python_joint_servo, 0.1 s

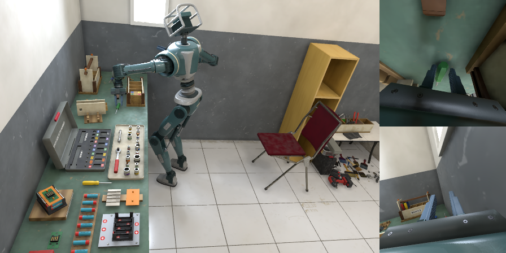R joints -48 48 29 136 -120 -9 -7, 397 -327 287, 94 29 20, 29 -96 0, 31. L joints 83 44 -117 97 80 -90 -11, 379 317 18, -29 42 -86, -91 -41 10, 32. Torso joints 417. Base. Camera -745 1898 1143, 26 -79 -56, -92 -39 11
right.servo_j([-0.838, 0.836, 0.504, 2.380, -2.100, -0.165, -0.128])
right.gripper.move(0.031)
left.servo_j([1.446, 0.772, -2.040, 1.688, 1.404, -1.569, -0.191])
left.gripper.move(0.032)
torso.move(0.417)
base.move(0.000, 0.000, 0.000)

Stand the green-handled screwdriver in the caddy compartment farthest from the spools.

left.gripper.move(0.000)
